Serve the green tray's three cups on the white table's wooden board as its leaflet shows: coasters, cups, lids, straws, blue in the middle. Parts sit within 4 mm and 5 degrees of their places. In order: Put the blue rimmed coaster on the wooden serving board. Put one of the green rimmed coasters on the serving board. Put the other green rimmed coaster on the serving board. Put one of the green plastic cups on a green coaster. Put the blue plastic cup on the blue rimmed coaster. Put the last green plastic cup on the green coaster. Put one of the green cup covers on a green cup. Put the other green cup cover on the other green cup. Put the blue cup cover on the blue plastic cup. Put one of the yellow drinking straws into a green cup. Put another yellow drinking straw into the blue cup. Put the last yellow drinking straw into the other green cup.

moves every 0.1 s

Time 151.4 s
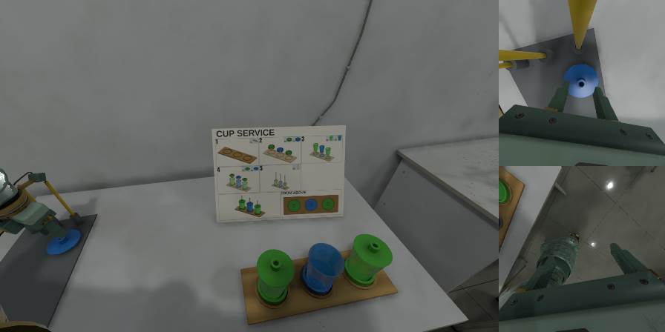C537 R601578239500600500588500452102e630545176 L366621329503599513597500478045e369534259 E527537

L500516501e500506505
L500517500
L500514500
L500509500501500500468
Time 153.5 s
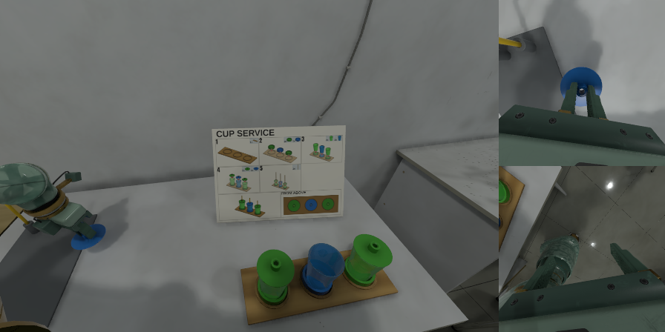C537 R601578239500600500588500452102e630545176 L394618328503599514596501473019e370531261 E527537

L552488499499503499500e502504517
L551487500500503500500e503504521
L551486499500503500500e505506525
L551485499499503499500e506509528
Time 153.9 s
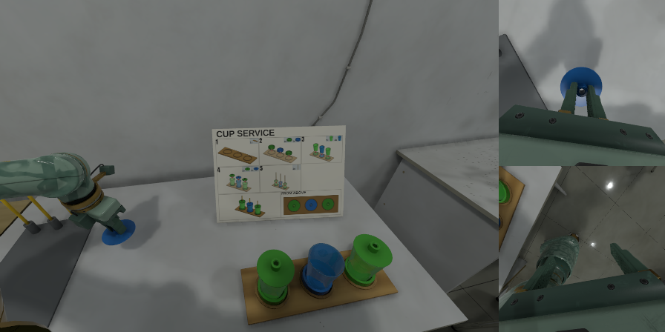C537 R601578239500600500588500452102e630545176 L417613328503599514595501469019e371533269 E527537

L551485499499504499500
L550485499500504500500
L551486498500503500500
L552486498500503500500
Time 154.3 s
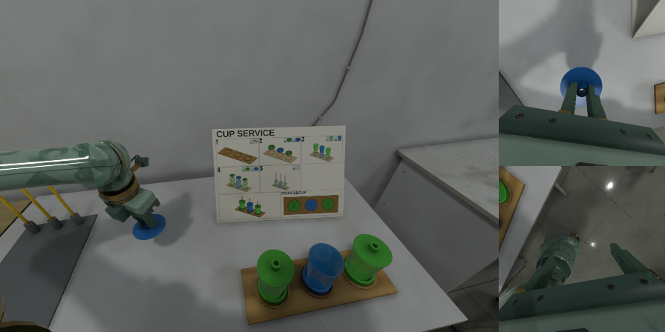C537 R601578239500600500588500452102e630545176 L440606328504599513594501465019e376539285 E527537

L551486497500503500500
L551486496500503500500
L551487495500503500500
L551488494500503500500
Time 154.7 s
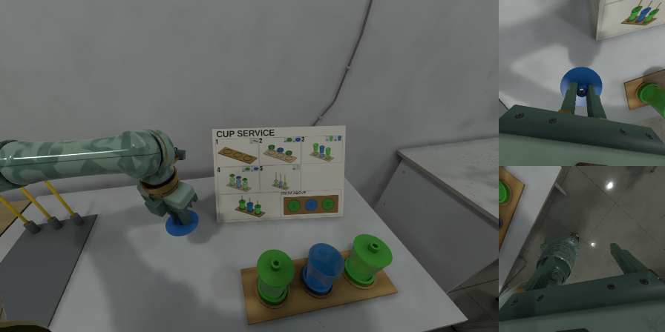C537 R601578239500600500588500452102e630545176 L463600326504599513592501460019e390547305 E527537

L551489493500503500500e545507540
L551490492500503500500
L551490491500503499500
L551491490500503499500
